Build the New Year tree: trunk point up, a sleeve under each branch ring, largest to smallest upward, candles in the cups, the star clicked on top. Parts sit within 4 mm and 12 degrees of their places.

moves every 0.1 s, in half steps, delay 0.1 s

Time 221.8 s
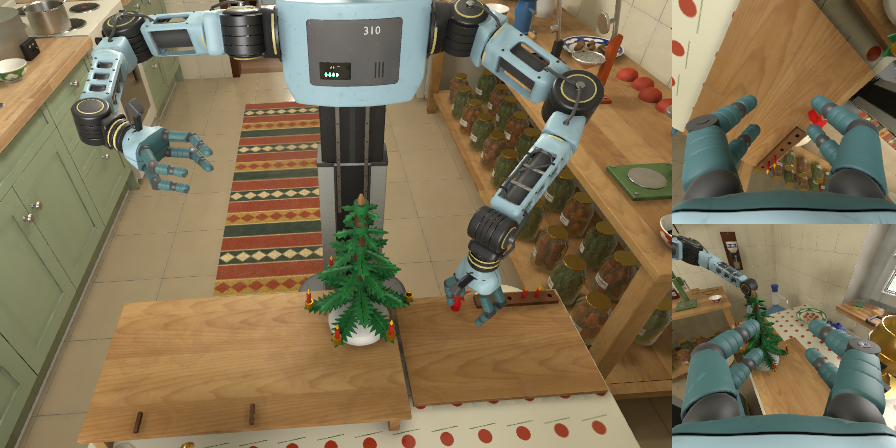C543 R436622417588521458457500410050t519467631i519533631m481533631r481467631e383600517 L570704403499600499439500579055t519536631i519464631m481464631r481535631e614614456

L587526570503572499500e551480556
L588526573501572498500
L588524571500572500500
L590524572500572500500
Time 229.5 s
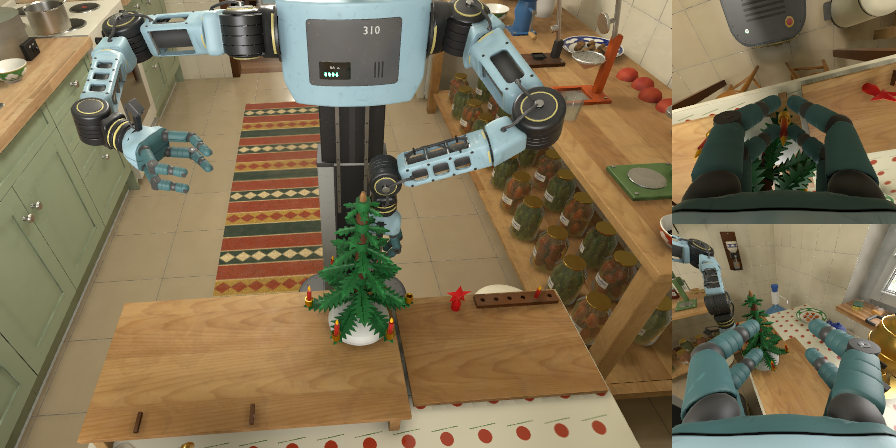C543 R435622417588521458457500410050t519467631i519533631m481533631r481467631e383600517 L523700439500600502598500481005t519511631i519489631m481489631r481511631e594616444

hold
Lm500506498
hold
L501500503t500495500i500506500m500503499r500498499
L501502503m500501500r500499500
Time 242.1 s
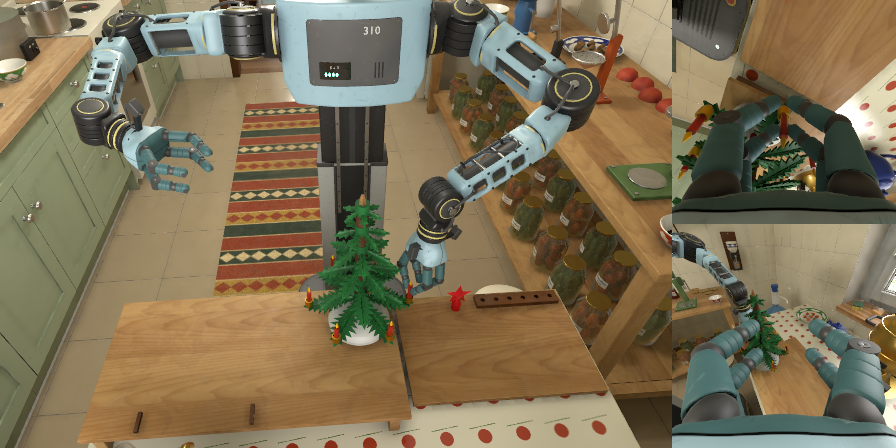C543 R436622417588521458457500410050t519467631i519533631m481533631r481467631e383600517 L541699414488599490556498417005t519510631i519489631m481489631r481511631e609611451

Lr500493498
hold
hold
Lt500494500i500505500m500503499r500497499
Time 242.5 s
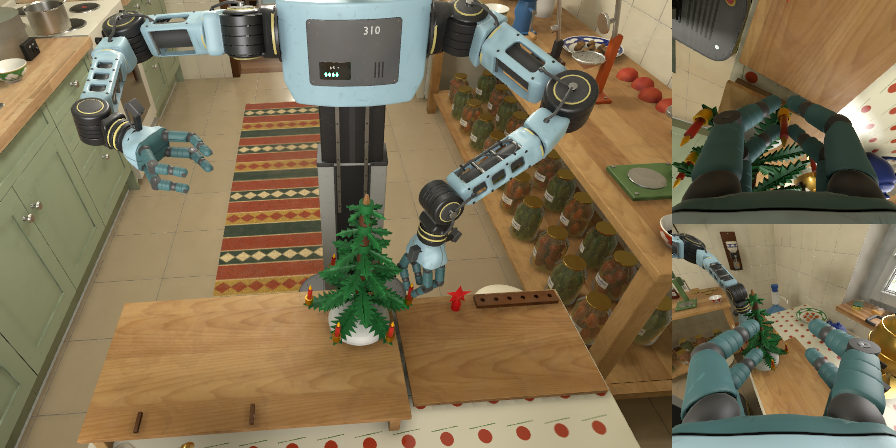C543 R436622417588521458457500410050t519467631i519533631m481533631r481467631e383600517 L541701414487599490556498417005t519510631i519489631m481489631r481511631e609612451

Lm500501500r500499500
L502502501i500505500m500499500r500501500
Lt500497498i500505498m500505498r500494498
Lt500495497i500509495m500510496r500490496
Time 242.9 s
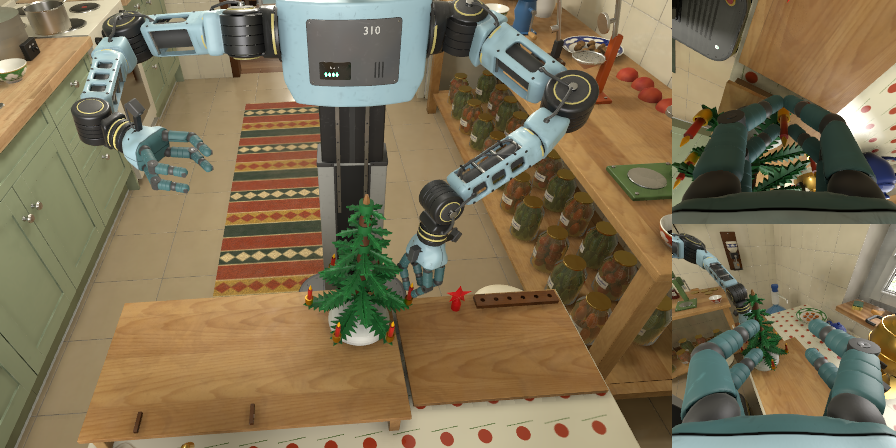C543 R436622417588521458457500410050t519467631i519533631m481533631r481467631e383600517 L541701414487599489556498417000t519506632i519492632m481488631r481512631e609612451

L501504503t500498498i500504497m500506498r500494498
L501508503
L501510503
L502510501
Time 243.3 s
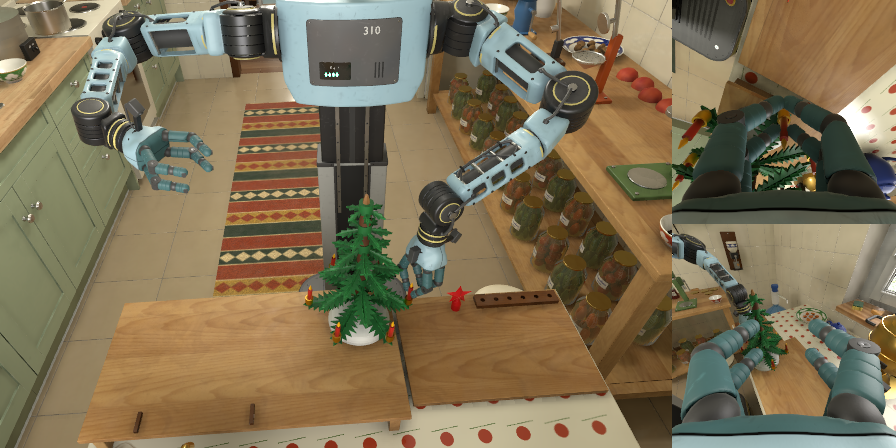C543 R436622417588521458457500410050t519467631i519533631m481533631r481467631e383600517 L541702414487599490556498417000t519506631i519493630m481489631r481511631e609613451

L502508501
hold
L499496502
L498488504
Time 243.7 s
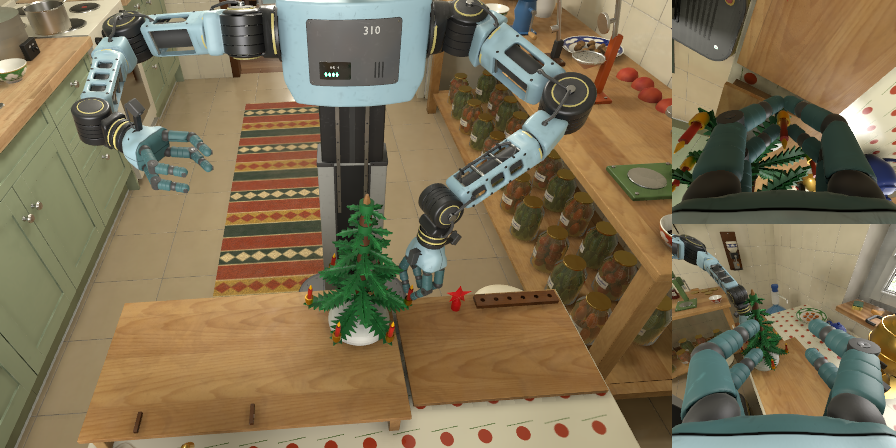C543 R436622417588521458457500410050t519467631i519533631m481533631r481467631e383600516 L541703414487599489556498417000t519506630i519493630m481489631r481511631e609613451

L498488504
L499492502
hold
hold
